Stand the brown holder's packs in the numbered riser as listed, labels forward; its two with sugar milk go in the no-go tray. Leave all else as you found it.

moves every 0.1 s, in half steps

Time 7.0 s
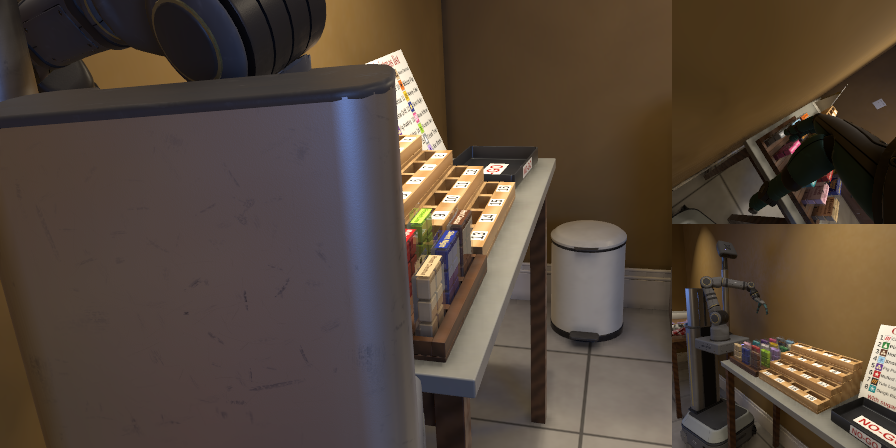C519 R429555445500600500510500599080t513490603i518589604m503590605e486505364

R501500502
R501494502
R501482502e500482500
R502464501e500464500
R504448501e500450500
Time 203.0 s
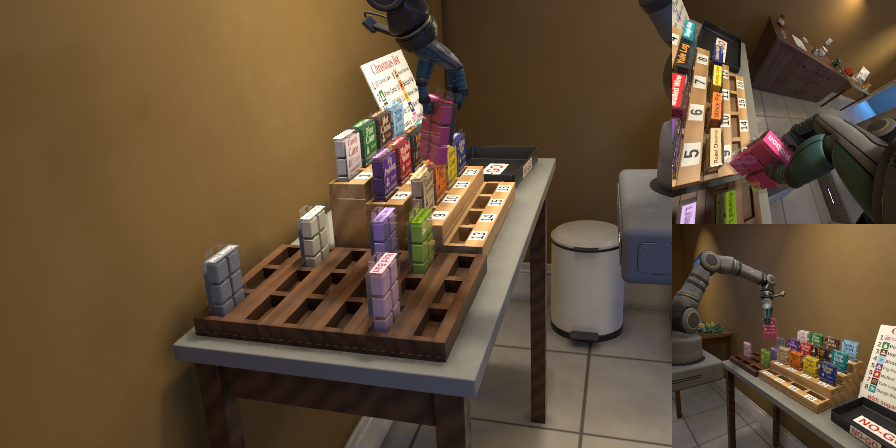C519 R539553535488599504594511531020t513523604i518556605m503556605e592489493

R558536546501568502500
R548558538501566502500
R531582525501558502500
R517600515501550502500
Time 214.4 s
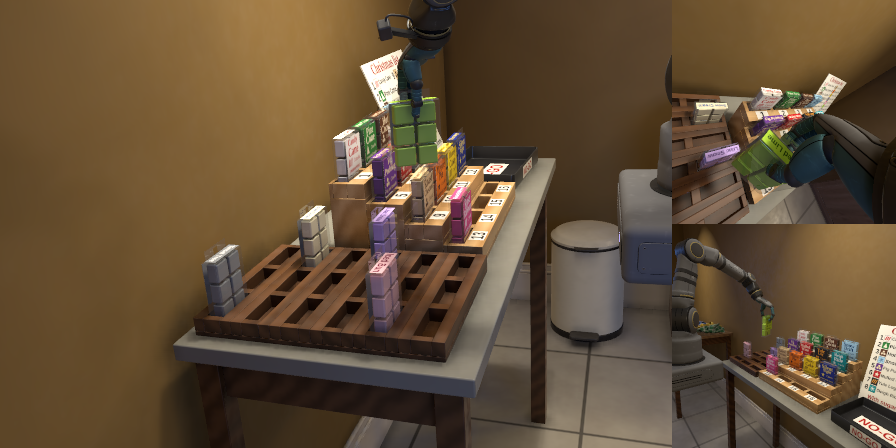C519 R527550523496600495489504599020t513524604i518557605m504557605e610481491

R509474544498582501500
R521490555498582501500
R532496565498580501500
R542496567497578503500t500512497m500496499
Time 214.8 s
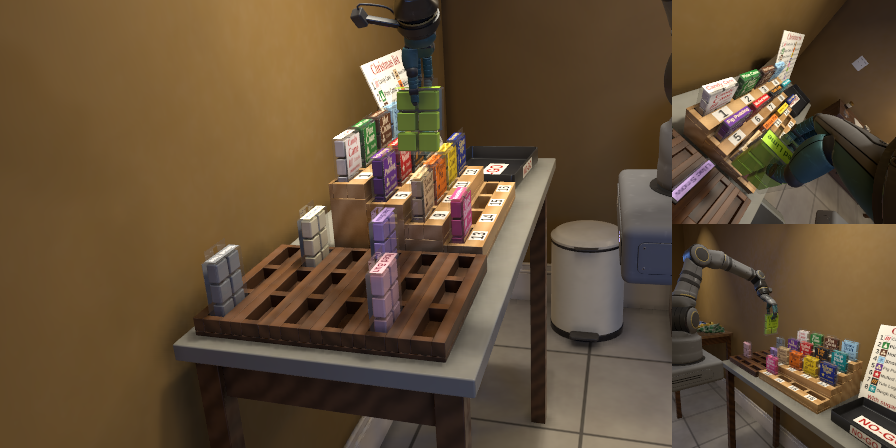C519 R530547533493600496539506592020t513524604i518557605m504557605e601485488

R550496569499576504500
R554494568499574504500
R557494567499574502500
R557492567499574502500
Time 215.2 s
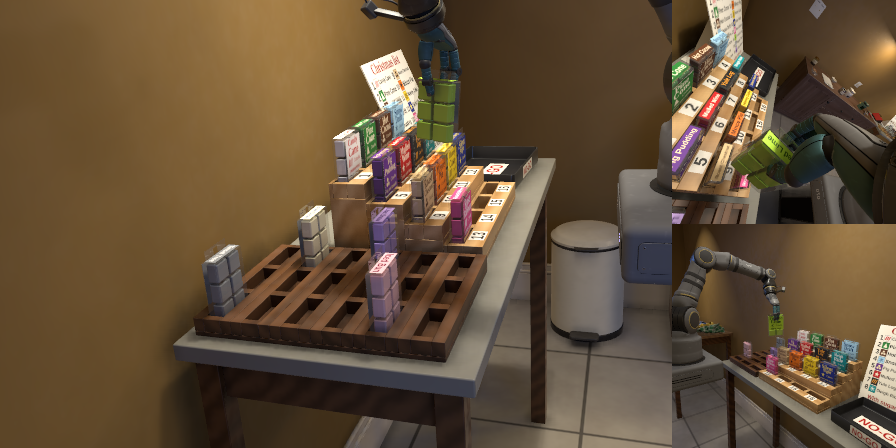C519 R540547545490599500577508564020t512524604i518556605m504557605e596487491

R557496565501574502500
R557502565501572502500
R556512562501572502500
R552524561501574502500
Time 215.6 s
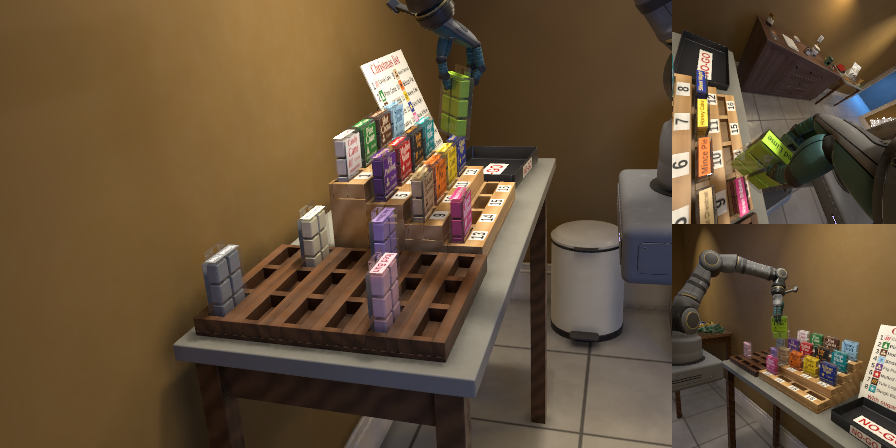C519 R550548557489599505597510523020t512524604i518556605m504557605e591490495

R548544554503570503500
R539566548503566503500
R531588533503556503500
R518606519503544503500
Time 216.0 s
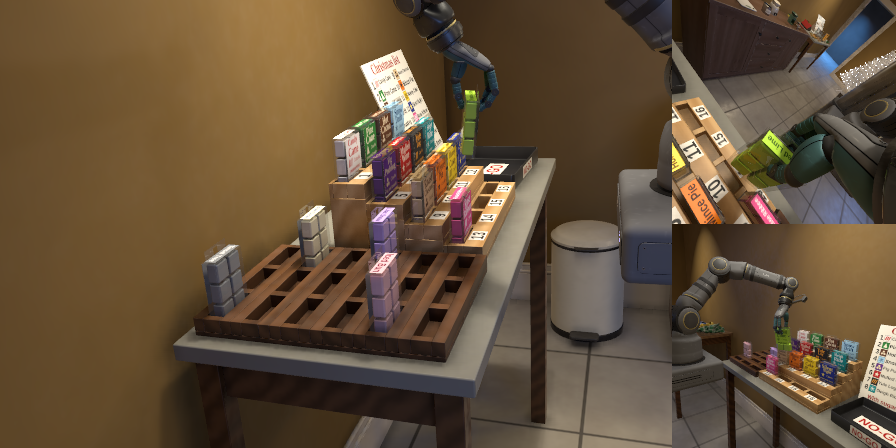C519 R557560565491599511598511483020t512524604i518556605m504557605e584495502

R508616508503534503500
R503618503501528502500
R501604502499522502500
R500584500500514500500
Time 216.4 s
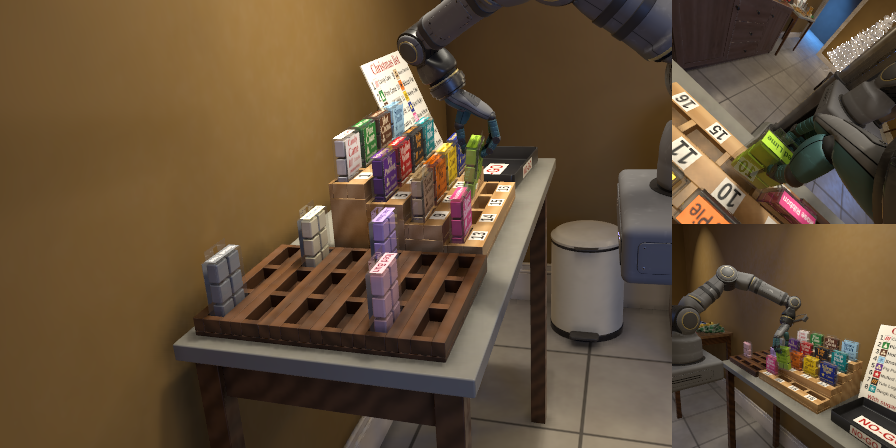C519 R558581566492599514594512467020t512524604i518556605m504557605e578503505

R500554500500508500500
R500526500
hold
hold
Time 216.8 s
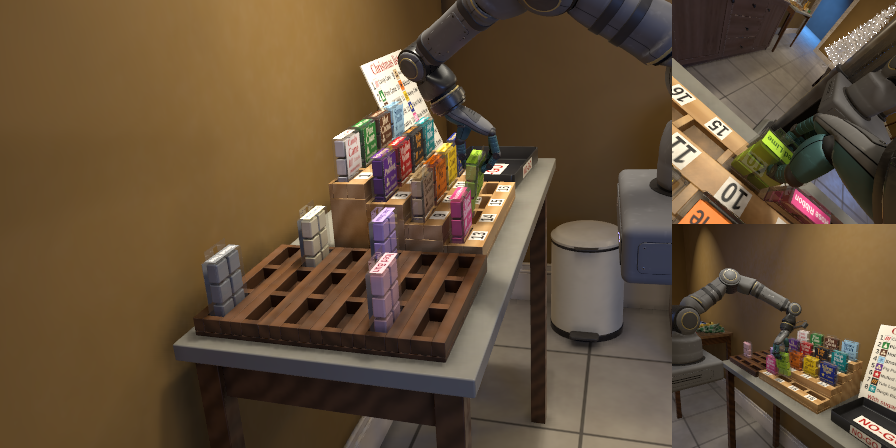C519 R558586566492599514593512465020t512524604i518556605m504557605e575506506

hold
R499510502499502502500
R501522502499504502500
R504522501
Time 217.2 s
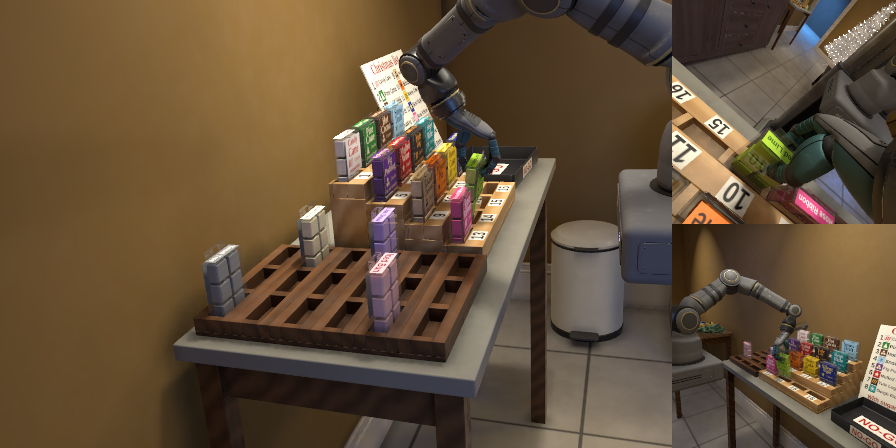C519 R558589566492599514592513463020t512524604i518556605m504557605e575507507

R505514497
R502508492
R497508495
R493512504495500497500
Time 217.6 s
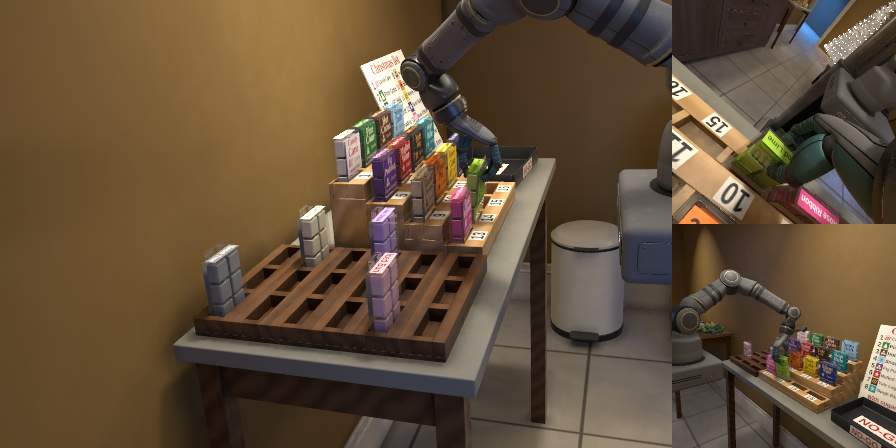C519 R558591565492599514592513463020t512524604i518556605m504557605e575508506

R490518514488500491500
R489524518483500487500
R491526518482500489500
R492524514488500493500
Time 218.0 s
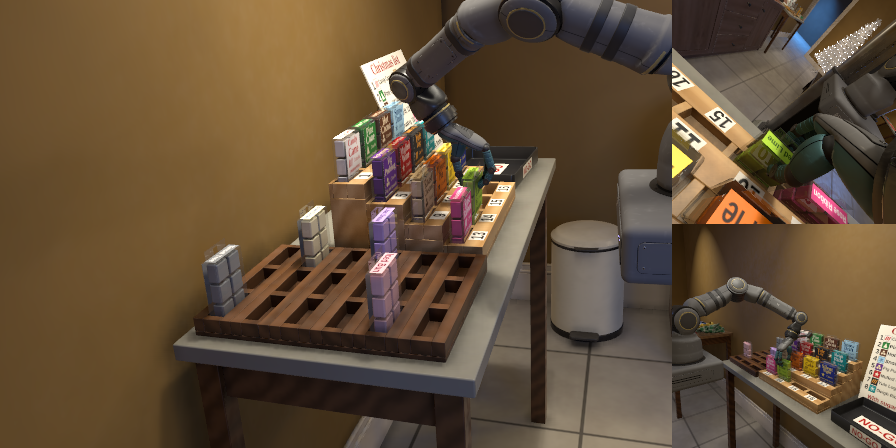C519 R556595568499600504593503462020t512524604i518556605m504557605e572515513

R495518509491500495500
hold
R499504502
hold
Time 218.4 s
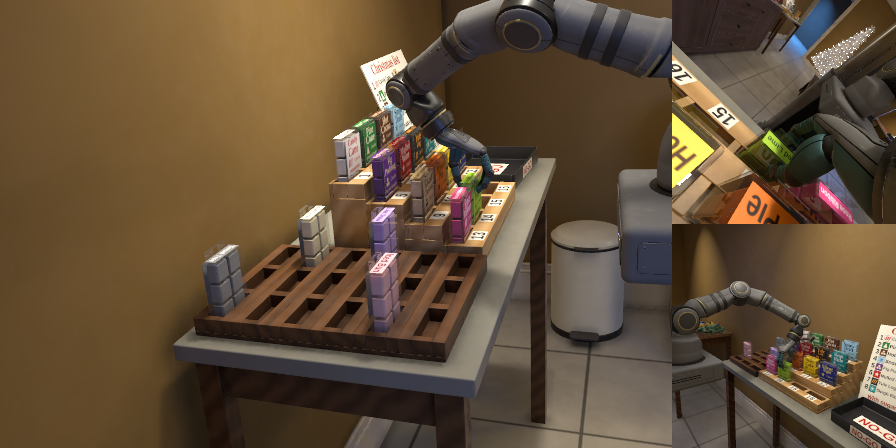C519 R556597568500600501593500462020t512524604i518556605m504557605e571519516

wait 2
R502498501t501506498i500496499m500498499
R500496500t501500500i500500501m500499500
Rt500499500i500501500m500501500
R499496502t500499500i500502500m500502500
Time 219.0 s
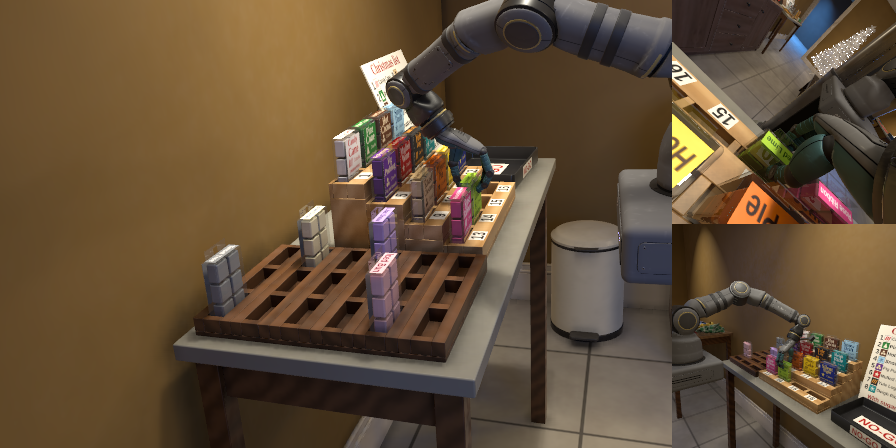C519 R556597568500600501593500462023t512522604i518558606m504558606e571519516

Rt500498500i500502499m500503500
R502492501t500497500i500503500m500503500
R500476500t500495500i500504500m500504500
R500454500i500503500
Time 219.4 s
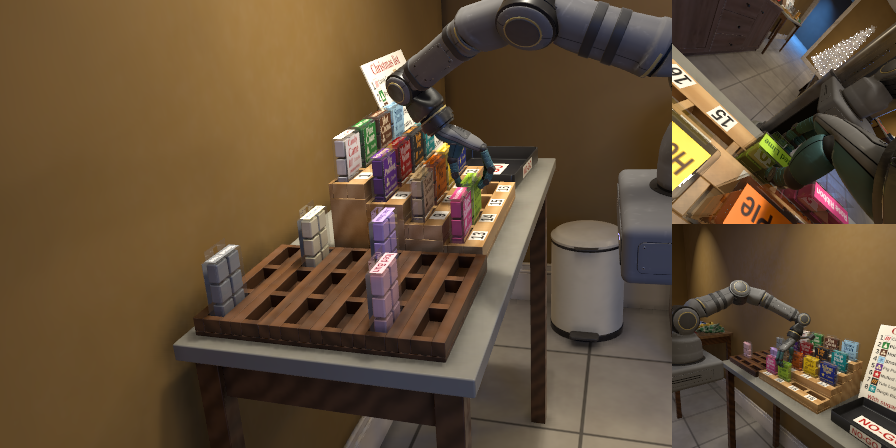C519 R556594568500600501593500462030t512518604i518561605m504562605e571518516

R500428500500492500500t501497500
R499414498501484498500
R489422487501470498500
R479438472500458500500
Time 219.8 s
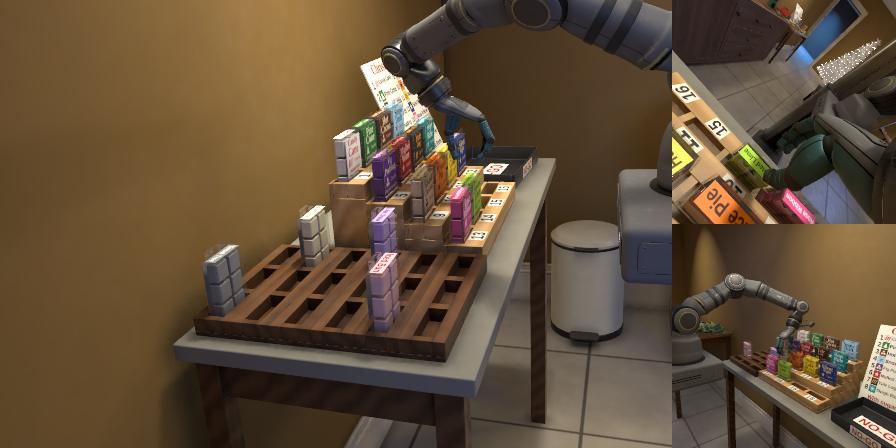C519 R554580567500600501597500474033t513517604i518562605m504563605e574512512

R465456453498448499500
R456466441498440499500
R448474432500436500500
R446478430500436500500
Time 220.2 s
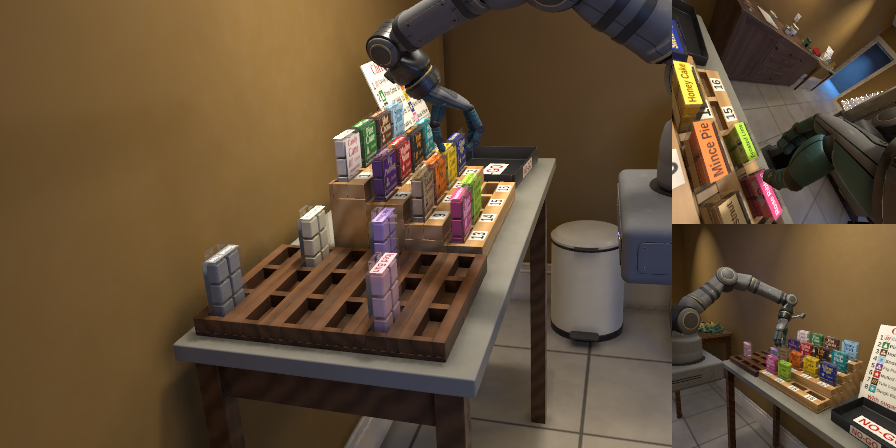C519 R546574556500600501599500511033t513517604i518562605m504563605e576505502

R444480429500438500500
R444482429501438498500
R442484429500436500500
R442488431500436500500
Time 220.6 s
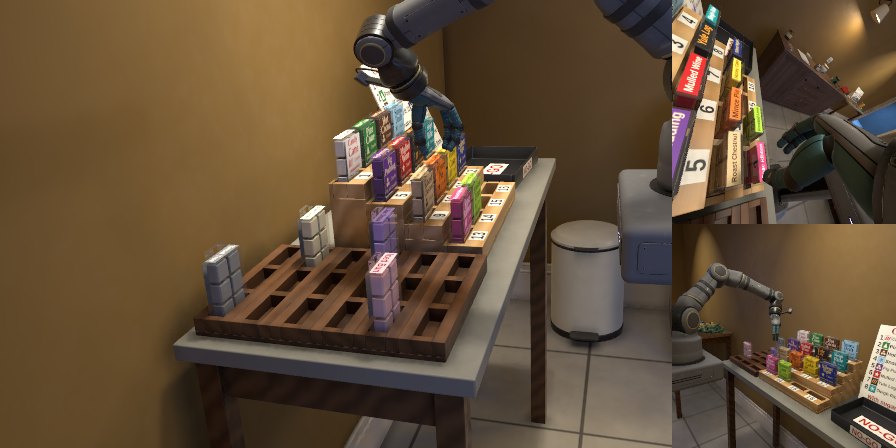C519 R536571543500600501587500549033t513517604i518562605m504563605e579501492

R441490433498436499500
R438494436498438499500
R436496437500436500500
R433500439500436500500
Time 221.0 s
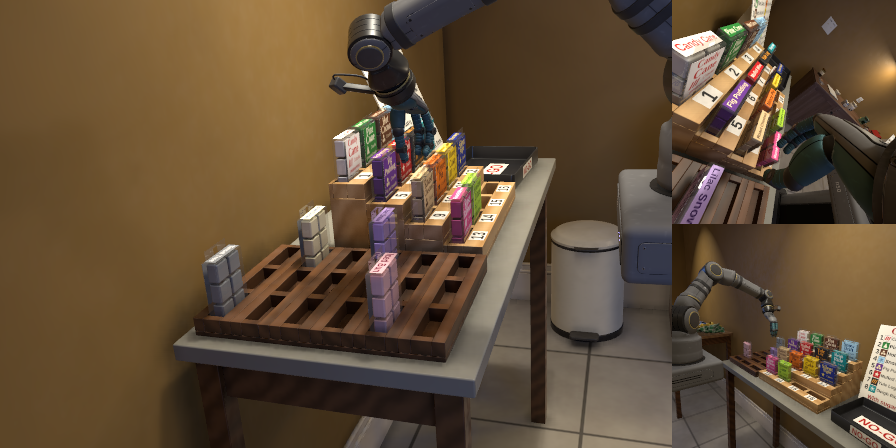C519 R525570531500600501561499579033t513517604i518562605m504563605e582499485

R433502441500436500500
R432506445500436500500
R430508446500436500500
R429510448500436500500
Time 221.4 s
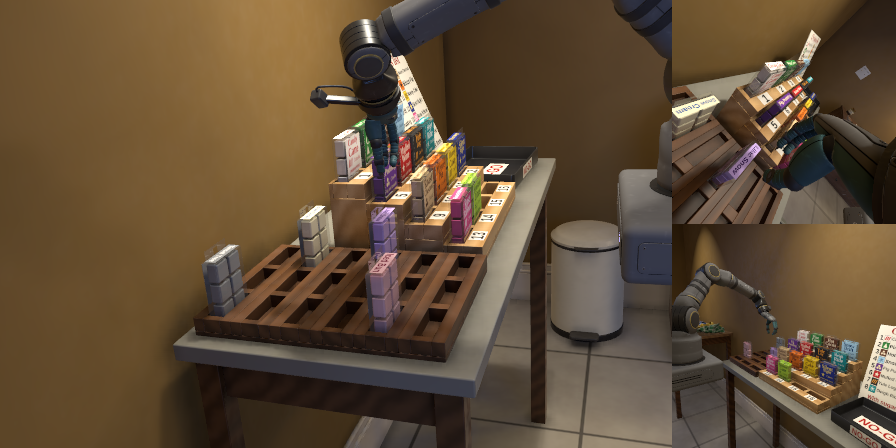C519 R512571520500600501524499597033t513517604i518562605m504563605e582500481

R427512447498436499500
R428514450498436501500
R426516453498436501500
R425516455499436502500
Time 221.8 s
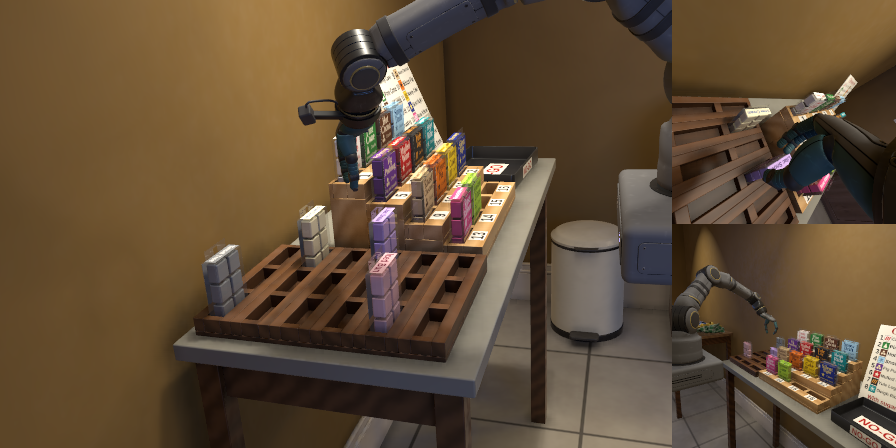C519 R499574511500600500484500599033t513517604i518562605m504563605e580502480

R425518455499436502500
R425520455500436500500
R424520457500436500500
R424520457500436500500
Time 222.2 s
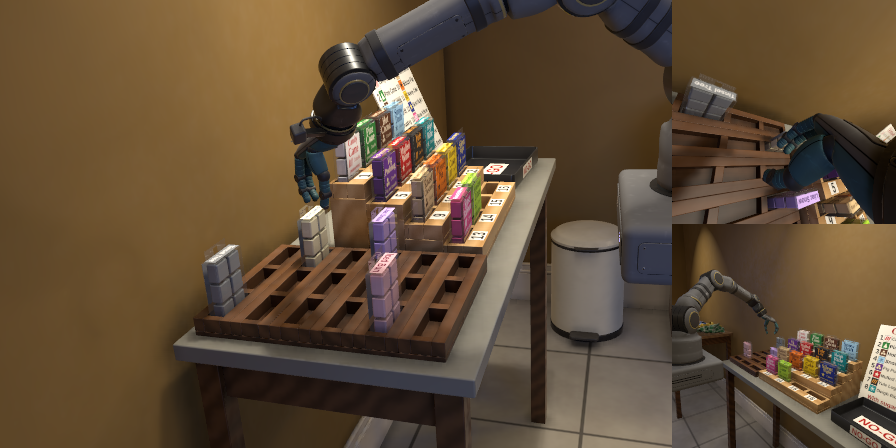C519 R485578502501600501446500584033t513517604i518562605m504563605e577506480

R424520459498434501500
R426520460498436501500
R428520460498438501500
R435518464499442502500
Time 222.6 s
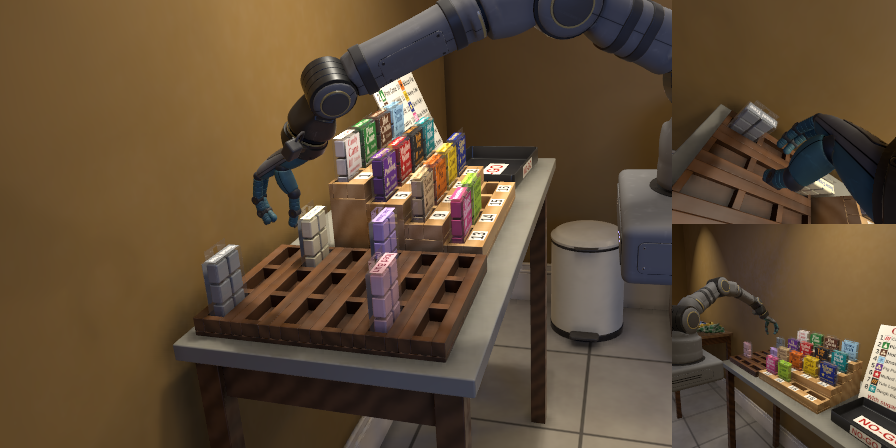C519 R472581494501600501418500557033t513517604i518562605m504563605e571513484

R451512475499450502500
R469506485498460501500
R485502496498476501500
hold
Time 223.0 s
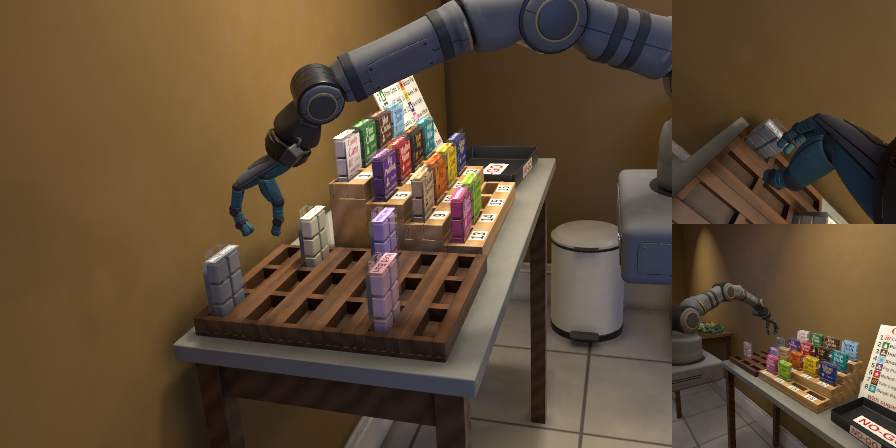C519 R466583491500600500407500537033t513517604i518562605m504563605e568518489

hold
hold
B501500500
B510499500
B525499500
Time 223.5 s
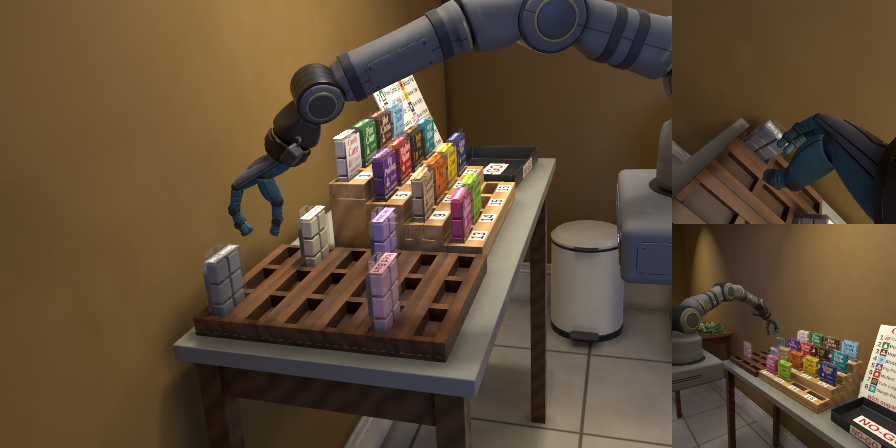C519 R465582491500600500407499536033t513517604i518562605m504563605e567518490

B538499500
B541499500
R499500502 B534498499
B519499499
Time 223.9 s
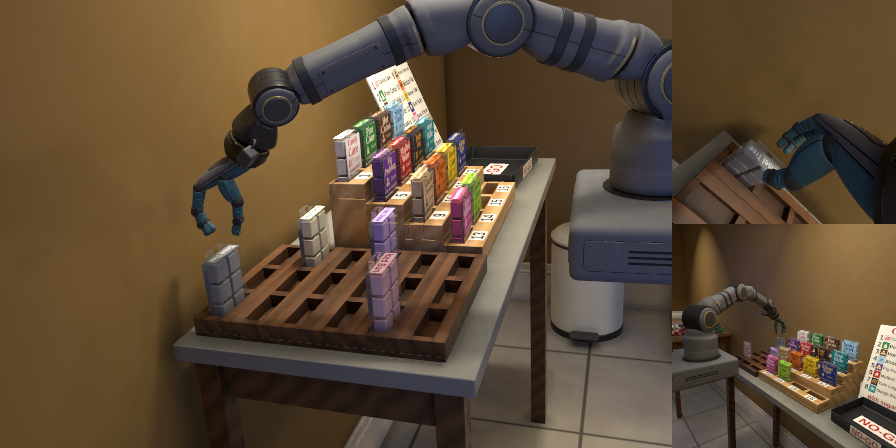C519 R449583498500600500407500537033t513517604i518562605m504563605e552518496

hold
hold
hold
hold
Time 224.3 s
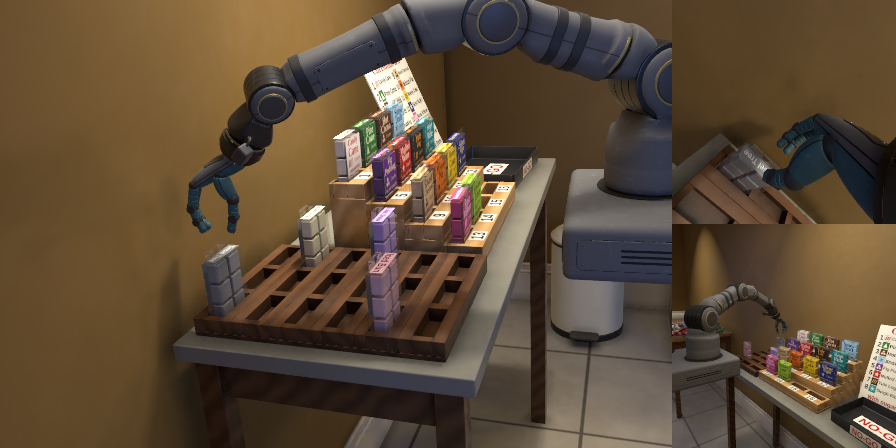C519 R449583498500600500407500537033t513517604i518562605m504563605e551518496

hold
hold
R500518500
R498536499
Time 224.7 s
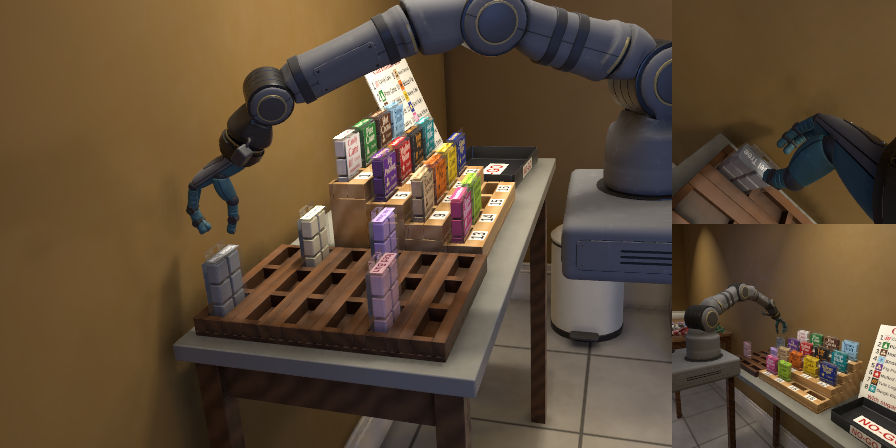C519 R449583498500600500407500537033t513517604i518562605m504563605e551518496

R498554499
R500560500
R500556500
R501546502
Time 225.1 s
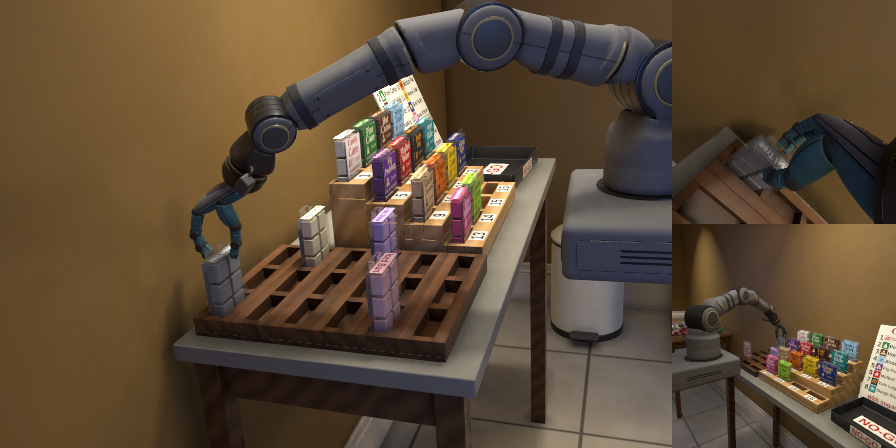C519 R449594498500600500407500537033t513517604i518562605m504563605e549523495

R501526502
R501510502
hold
hold
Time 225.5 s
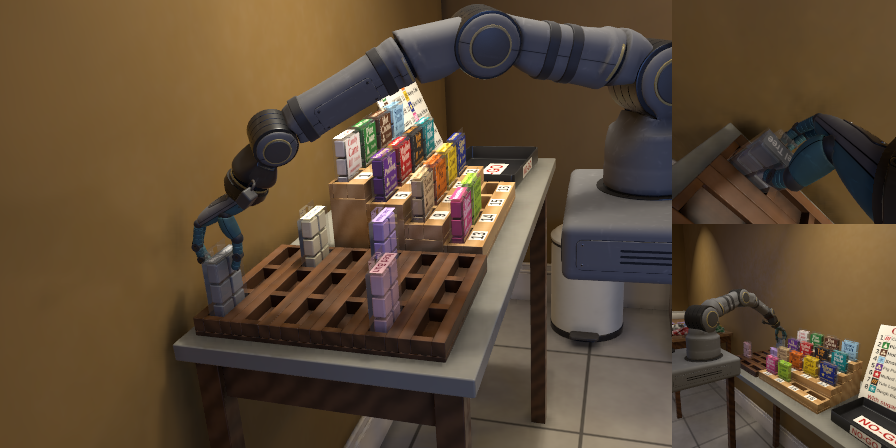C519 R449597498500600500407500537033t513517604i518562605m504563605e548525495

hold
Rt500506500i500495500m500494500
Rt500512500i500489500m500488500
Rt500509500i500490500m500490500
Rt500505499i500497499m500499499
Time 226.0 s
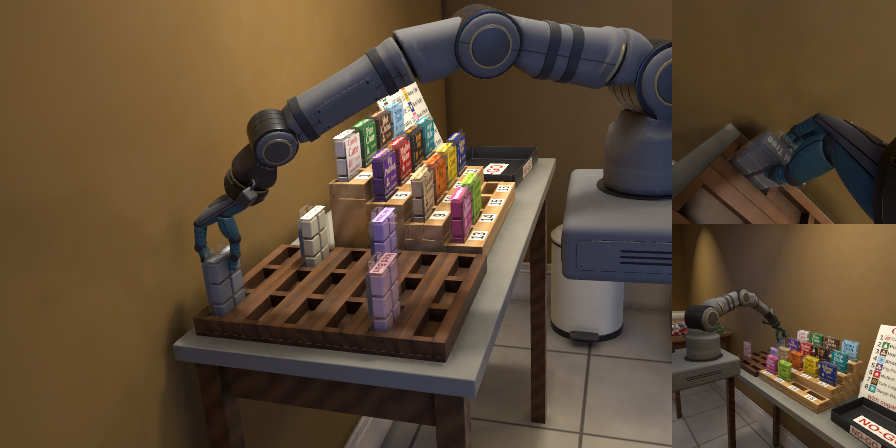C519 R449597498500600500407500537021t513521605i518555606m504555606e548525495

Rt501510497i500497498m500500498
Rt501515495i499494497m500498497
R499486502t501513496
R501464502i499491498m500495499
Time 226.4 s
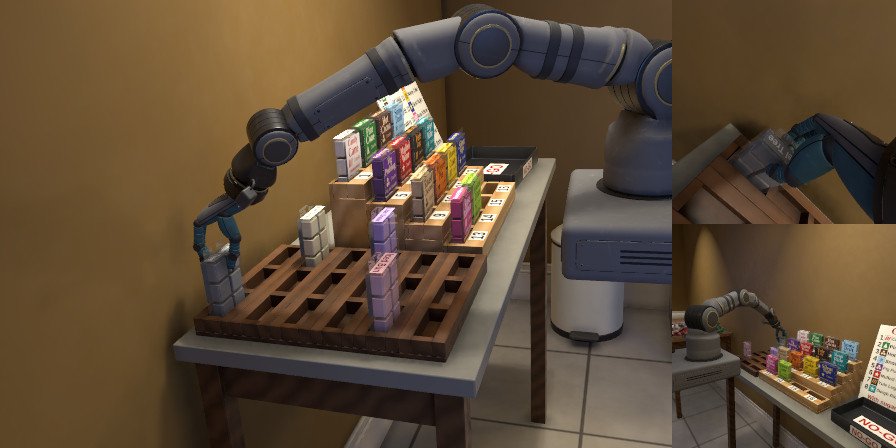C519 R449596498500600500407500537020t513524604i517557605m503557605e549525495

R501436502500508500500
R501412502500520500500
R505402503498532499500t501512497
R514404508498542499500
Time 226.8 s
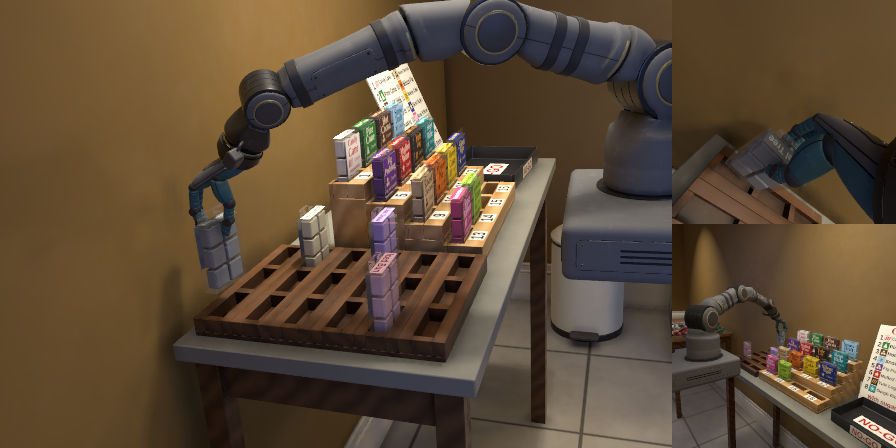C519 R449581498500600499413500549020t513524604i517556605m503557605e550520494

R533414517498548499500
R551424526498554499500
R568434533498558499500
R577444537498560499500
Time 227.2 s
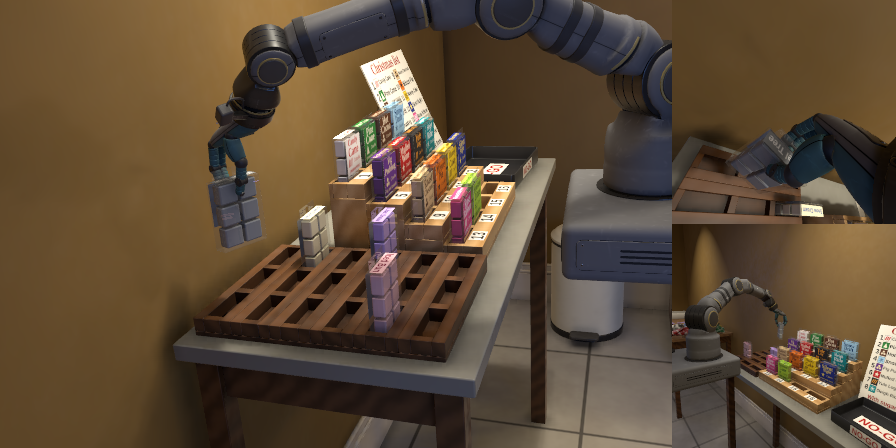C519 R458568503499600498434501575020t513524604i517556605m503557605e555512491

R582450541496558499500
R586454544496558499500
R587456546498558499500
R588460544499558498500
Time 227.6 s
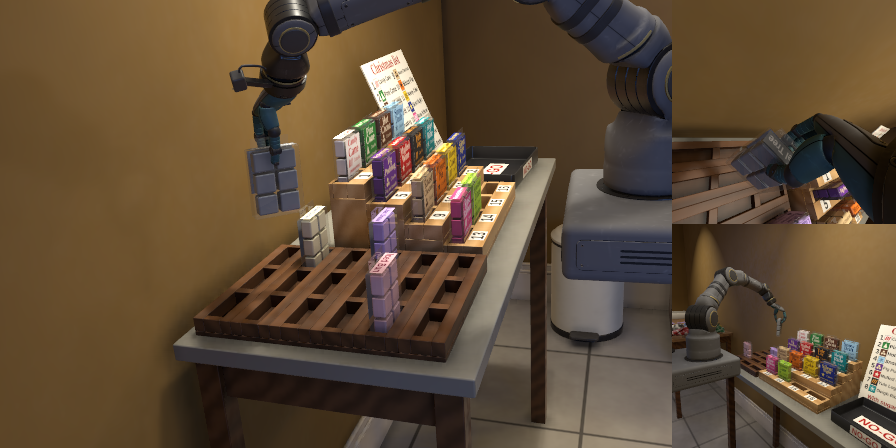C519 R473560510498600496465503594020t513524604i517556605m503557605e563502489

R588462544499558498500
R590464545498558499500
R590466545498558499500
R591466547498556499500
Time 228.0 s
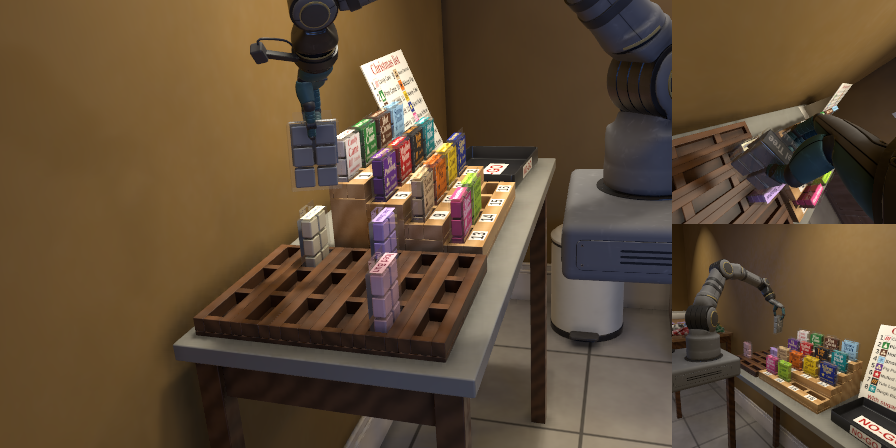C519 R489553518496600496501504600020t513524604i517556605m503557605e570494489

R590468549498556499500
R590470551498556501500
R589472553498556501500
R591474555498554501500
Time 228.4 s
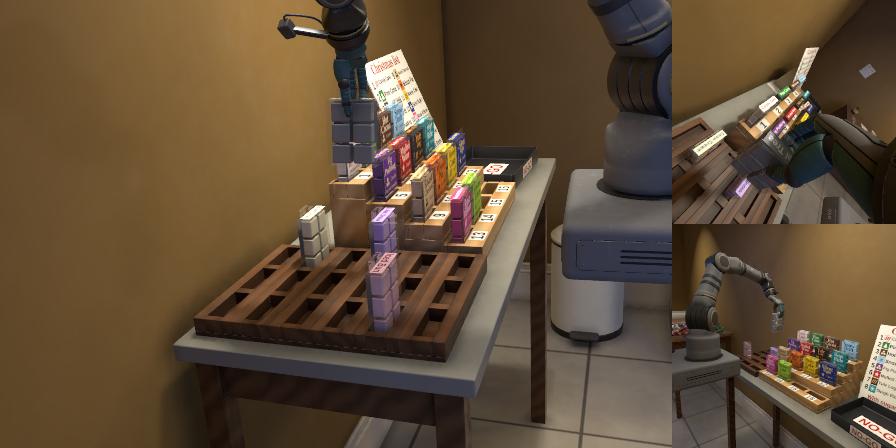C519 R505548527493600496535506594020t513524604i517556605m503557605e578488492

R590478557498554499500
R590482559498554499500
R589484563499552502500
R588488567499550502500
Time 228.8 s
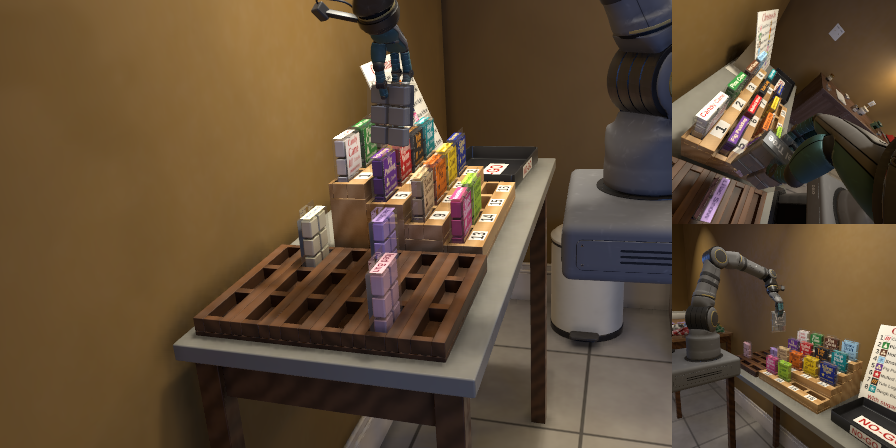C519 R521545537491600498563508577020t513524604i517556605m503557605e585484496

R587492571499548502500
R586496575499548502500
R583500578499546502500
R582504582499542502500
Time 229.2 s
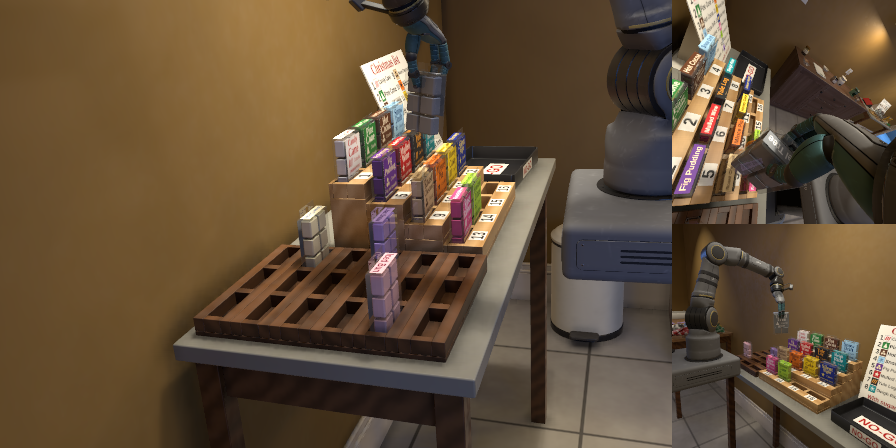C519 R536544551489599500583510555020t513524604i517556605m503557605e591482501

R579510585500540500500
R578516589502538501500
R575522590501538502500
R571528589501538502500
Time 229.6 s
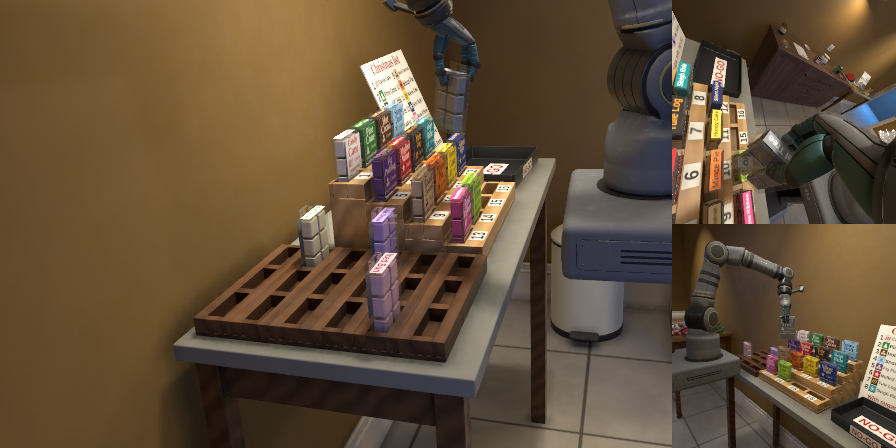C519 R550547567488599503594511533020t513524604i517556605m503557605e591481505

R570534587501538502500
R565542583501540502500
R560554576501542502500
R552566568501546502500t500512497
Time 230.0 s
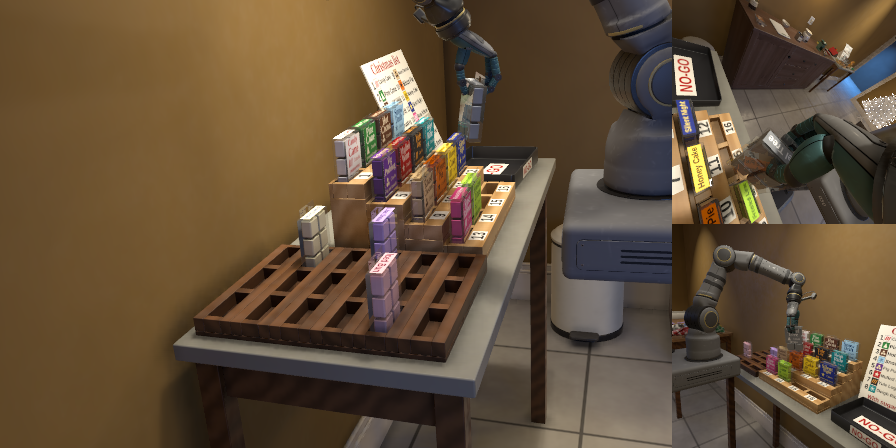C519 R562556582487599507599512508020t513524604i517556605m503557605e584485509

R540582550502548501500
R525594531502548501500
R512602516502546501500
R505602505502542501500
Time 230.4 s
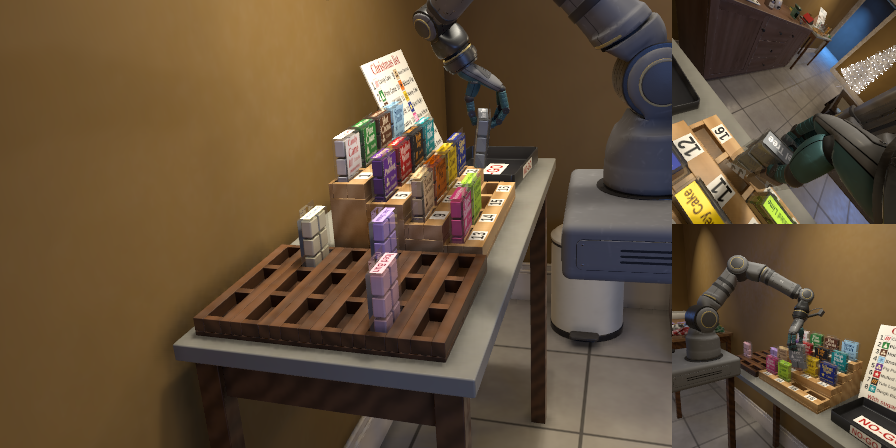C519 R566573588490599511597512478020t512523604i517556605m503557605e572493517

R502592501502536501500
R500572500502526501500
R500546500500514500500
R500522500
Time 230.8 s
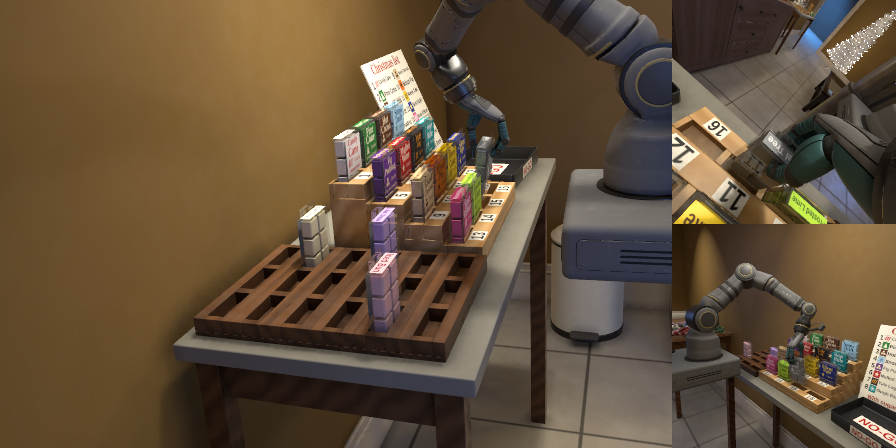C519 R567586588492599513593512464020t512523604i517556605m503557605e566500522

hold
hold
hold
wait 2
R497508503500502500500
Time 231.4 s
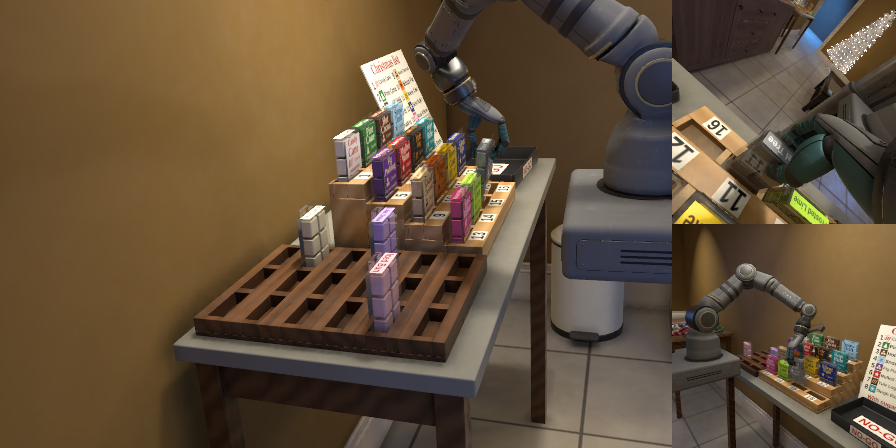C519 R567586588492599513593512464020t512523604i517556605m503557605e566501522

R496516507500504500500
R496518507
R499512504
R505506497
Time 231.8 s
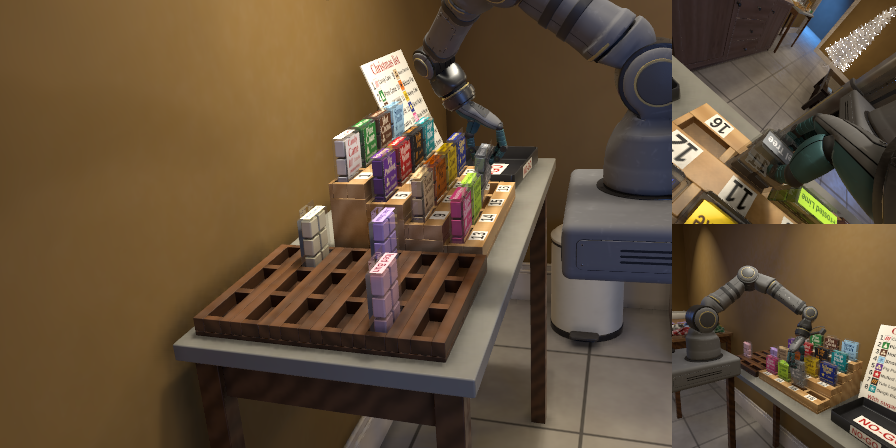C519 R566589589492599513592512463020t512523604i517556605m503557605e564503524

R508506494
R504506493
R497508497
R491512504495500497500
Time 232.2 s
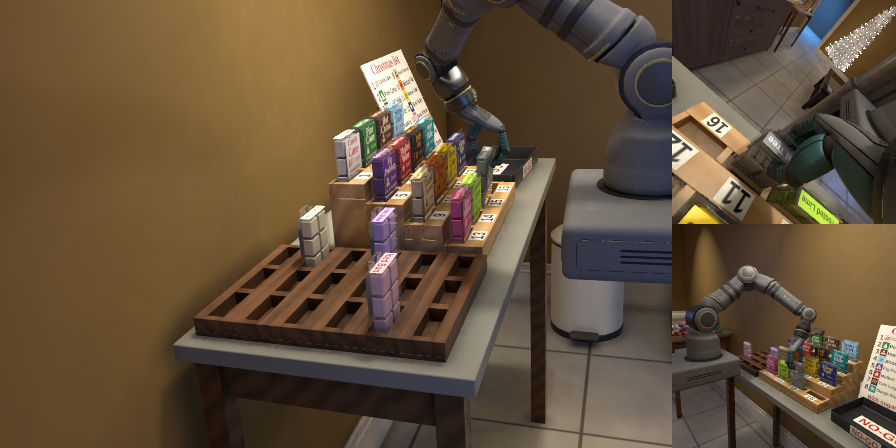C519 R567591588492599513592512463020t512523604i517556605m503557605e564503523

R488518513488500493500
R489524518482500489500
R489526518482500489500
R492524514486500492500
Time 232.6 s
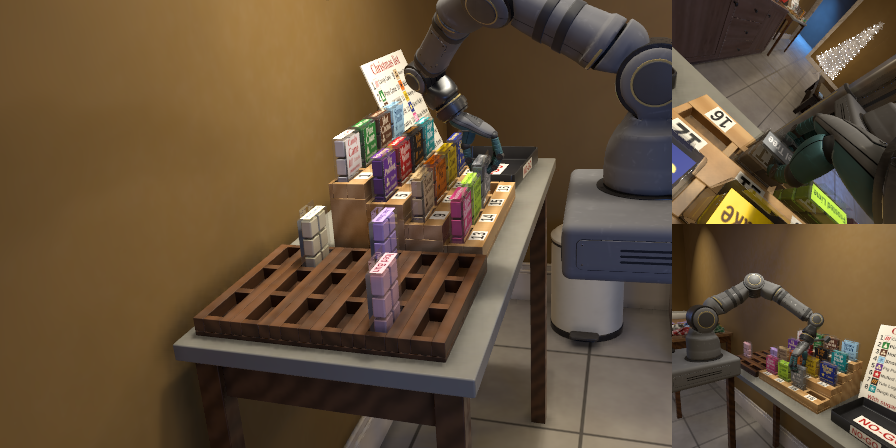C519 R565595590499600503592502462020t512523604i517556605m503557605e561510529

R495518509491500495500
R498510506
hold
R500500500t502513497i500492498
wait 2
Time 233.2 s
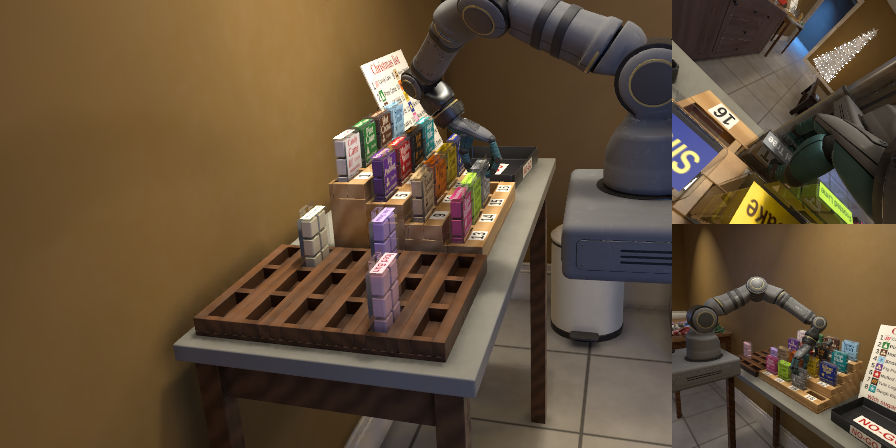C519 R564597591500600500592500462020t512523604i518556605m503557605e561514532

hold
Rt501510497i500494498m500497499
R500498500t500503499i500498499m500499499
R500496500t500499500i500501500m500501500
Rt500499500i500501500m500501500
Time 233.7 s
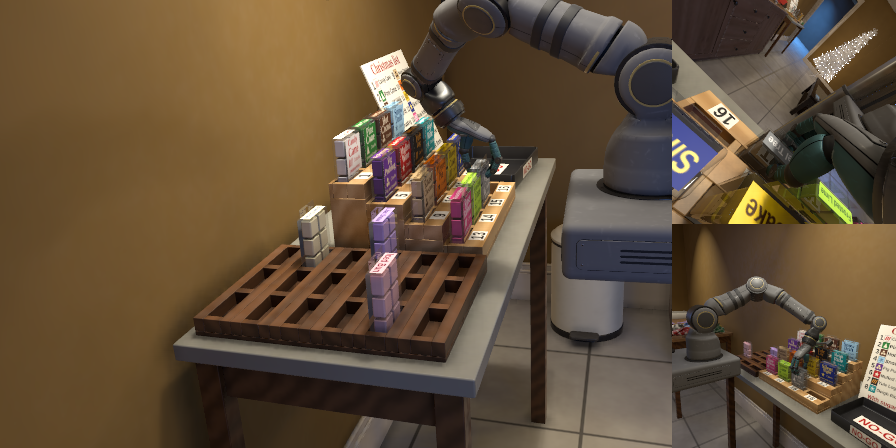C519 R564597591500600500592500462022t512522605i518557605m503558605e561514532

R500496500t500498500i500502500m500502500
R500492500t500498500i500502500m500503500
R500474500t500494500i500505500m500505500
R500454500501498498500m500503500
